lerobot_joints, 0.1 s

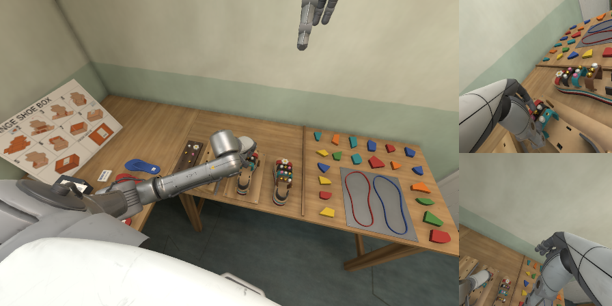R joints 111 35 -60 90 -102 102 -104, 546 69 623, 0 0 -100, 100 0 0, 104, tips 9 -10 133, 25 112 135, 7 113 135, -11 113 131. L joints 17 31 -40 110 11 -67 37, 593 166 104, 6 -1 -100, -96 27 -6, 13, tips 16 -30 122, 18 -72 123, 7 -46 74, -11 -44 66. Torso joints 883. Base. Head 24 52. Camera 125 32 763, 56 25 -79, 41 -91 0
{"right_j1.pos": 111.0, "right_j2.pos": 34.6, "right_j3.pos": -59.6, "right_j4.pos": 89.8, "right_j5.pos": -102.2, "right_j6.pos": 101.6, "right_j7.pos": -103.6, "right_grip.pos": 100, "right_thumb_x.pos": 8.8, "right_thumb_y.pos": -10.0, "right_thumb_z.pos": 133.1, "right_index_x.pos": 24.9, "right_index_y.pos": 112.2, "right_index_z.pos": 134.9, "right_middle_x.pos": 6.5, "right_middle_y.pos": 112.7, "right_middle_z.pos": 135.3, "right_ring_x.pos": -11.4, "right_ring_y.pos": 113.1, "right_ring_z.pos": 131.3, "left_j1.pos": 16.8, "left_j2.pos": 30.7, "left_j3.pos": -39.8, "left_j4.pos": 110.3, "left_j5.pos": 10.8, "left_j6.pos": -67.2, "left_j7.pos": 37.1, "left_grip.pos": 13, "left_thumb_x.pos": 16.3, "left_thumb_y.pos": -29.9, "left_thumb_z.pos": 121.8, "left_index_x.pos": 17.7, "left_index_y.pos": -71.9, "left_index_z.pos": 123.4, "left_middle_x.pos": 6.9, "left_middle_y.pos": -46.2, "left_middle_z.pos": 74.1, "left_ring_x.pos": -10.8, "left_ring_y.pos": -44.1, "left_ring_z.pos": 65.8, "t1.pos": 882.9, "forward.pos": 0.0, "left.pos": 0.0, "turn_left.pos": 0.0, "pan.pos": 24.2, "tilt.pos": 51.7}

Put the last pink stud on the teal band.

{"right_j1.pos": 111.0, "right_j2.pos": 34.5, "right_j3.pos": -59.6, "right_j4.pos": 89.8, "right_j5.pos": -102.2, "right_j6.pos": 101.6, "right_j7.pos": -103.6, "right_grip.pos": 100, "right_thumb_x.pos": 8.8, "right_thumb_y.pos": -9.9, "right_thumb_z.pos": 133.1, "right_index_x.pos": 24.9, "right_index_y.pos": 112.2, "right_index_z.pos": 134.9, "right_middle_x.pos": 6.5, "right_middle_y.pos": 112.7, "right_middle_z.pos": 135.4, "right_ring_x.pos": -11.4, "right_ring_y.pos": 113.0, "right_ring_z.pos": 131.4, "left_j1.pos": 15.8, "left_j2.pos": 36.0, "left_j3.pos": -37.0, "left_j4.pos": 113.2, "left_j5.pos": 16.6, "left_j6.pos": -65.7, "left_j7.pos": 34.2, "left_grip.pos": 14, "left_thumb_x.pos": 16.4, "left_thumb_y.pos": -28.7, "left_thumb_z.pos": 121.9, "left_index_x.pos": 17.7, "left_index_y.pos": -72.7, "left_index_z.pos": 123.6, "left_middle_x.pos": 6.9, "left_middle_y.pos": -47.0, "left_middle_z.pos": 78.2, "left_ring_x.pos": -10.3, "left_ring_y.pos": -43.4, "left_ring_z.pos": 70.2, "t1.pos": 882.9, "forward.pos": 0.0, "left.pos": 0.0, "turn_left.pos": 0.0, "pan.pos": 24.2, "tilt.pos": 51.7}
